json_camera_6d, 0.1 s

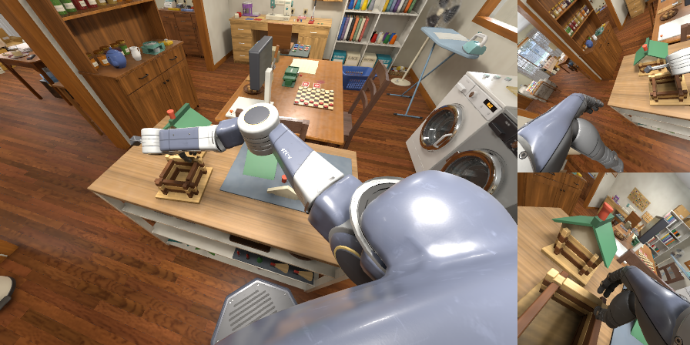R -280 -68 712, 1 54 84, 14 -83 54, 23, tips 15 28 124, 24 65 125, 6 66 126, -10 41 61, -21 39 56. L -473 8 266, 0 62 78, 47 69 -55, 96, tips 15 12 123, 21 -106 124, 4 -106 125, -13 -107 122, -28 -104 102. Base. Head -28 51. Camera 641, 0 -62 -78
{"right": {"position": [-0.280, -0.068, 0.712], "rotation": [-0.990, -0.108, 0.085, 0.137, -0.833, 0.536], "gripper": 0.023, "thumb": [0.015, 0.028, 0.124], "index": [0.024, 0.065, 0.125], "middle": [0.006, 0.066, 0.126], "ring": [-0.010, 0.041, 0.061], "little": [-0.021, 0.039, 0.056]}, "left": {"position": [-0.473, 0.008, 0.266], "rotation": [0.881, -0.370, 0.295, 0.473, 0.688, -0.551], "gripper": 0.096, "thumb": [0.015, 0.012, 0.123], "index": [0.021, -0.106, 0.124], "middle": [0.004, -0.106, 0.125], "ring": [-0.013, -0.107, 0.122], "little": [-0.028, -0.104, 0.102]}, "base": [0.000, 0.000, 0.000], "head": [-0.493, 0.895]}

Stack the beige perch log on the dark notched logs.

{"right": {"position": [-0.250, -0.071, 0.704], "rotation": [-0.991, -0.108, 0.086, 0.137, -0.833, 0.536], "gripper": 0.023, "thumb": [0.015, 0.028, 0.124], "index": [0.024, 0.065, 0.125], "middle": [0.006, 0.066, 0.126], "ring": [-0.010, 0.041, 0.065], "little": [-0.021, 0.039, 0.058]}, "left": {"position": [-0.472, 0.008, 0.266], "rotation": [0.881, -0.369, 0.296, 0.473, 0.688, -0.550], "gripper": 0.096, "thumb": [0.015, 0.012, 0.123], "index": [0.021, -0.106, 0.124], "middle": [0.004, -0.106, 0.125], "ring": [-0.013, -0.107, 0.122], "little": [-0.028, -0.104, 0.102]}, "base": [0.000, 0.000, 0.000], "head": [-0.491, 0.893]}
